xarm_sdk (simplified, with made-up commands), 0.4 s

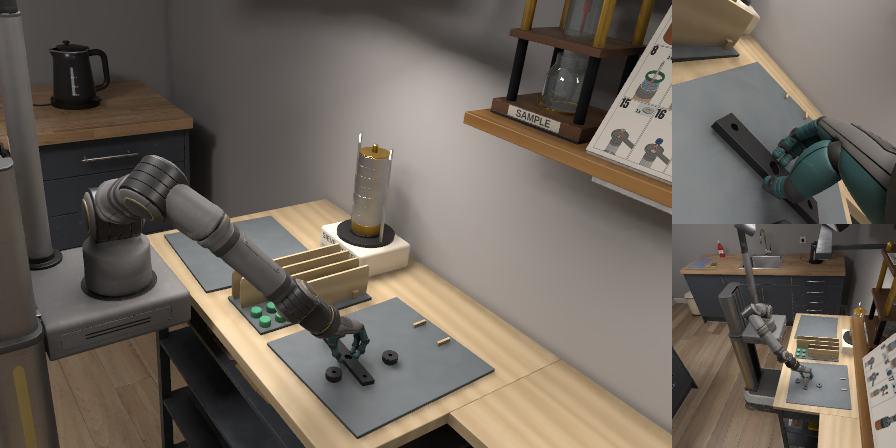R 401 -351 867, 15 -2 -99, 99 -8 15, 21, tips 13 21 104, 20 55 105, 6 55 106. Base. Camera -255 -1155 1663, 54 72 -44, 82 -56 8
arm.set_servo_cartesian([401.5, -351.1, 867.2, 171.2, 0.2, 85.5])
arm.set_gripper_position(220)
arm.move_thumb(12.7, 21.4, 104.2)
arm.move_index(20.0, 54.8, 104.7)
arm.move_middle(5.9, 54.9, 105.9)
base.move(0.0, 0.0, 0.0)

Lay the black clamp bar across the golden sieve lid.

arm.set_servo_cartesian([401.9, -350.3, 883.5, 171.2, 0.2, 85.5])
arm.set_gripper_position(55)
arm.move_thumb(13.8, 32.0, 102.2)
arm.move_index(18.8, 50.4, 103.7)
arm.move_middle(4.7, 45.2, 102.2)
base.move(0.1, 0.0, 0.0)
